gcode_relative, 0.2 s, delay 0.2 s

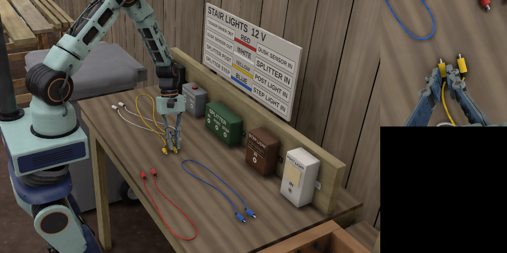R 455 1 866, -6 -33 -94, -98 17 0, 13. Base. Camera -215 -1240 1778, 44 74 -51, 87 -49 3

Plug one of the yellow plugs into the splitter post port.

G91 G1 X11.9 Y1.5 Z22.4 A0.0 B-0.1 C9.0 S0.0
